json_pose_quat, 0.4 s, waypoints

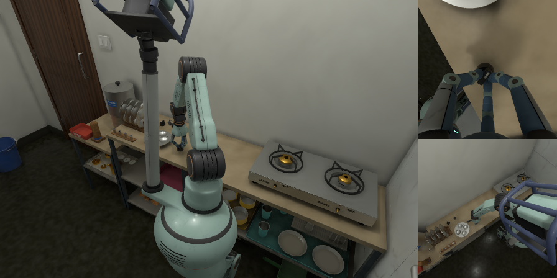R 299 370 59, 1 1 -100, 74 -68 0, 6, tips 0 -17 146, 5 6 145, -7 5 144. Base. Camera -596 -346 917, 70 41 -58, 51 -86 1
{"arm": {"position": [0.299, 0.370, 0.059], "rotation": [0.003, -0.916, -0.402, -0.005], "gripper": 0.006, "thumb": [0.000, -0.017, 0.146], "index": [0.005, 0.006, 0.145], "middle": [-0.007, 0.005, 0.144]}, "base": [0.000, 0.000, 0.000]}

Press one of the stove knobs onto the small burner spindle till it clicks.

{"arm": {"position": [0.299, 0.369, 0.066], "gripper": 0.000, "thumb": [0.000, 0.000, 0.138], "index": [-0.008, -0.008, 0.134], "middle": [0.005, -0.004, 0.136]}}
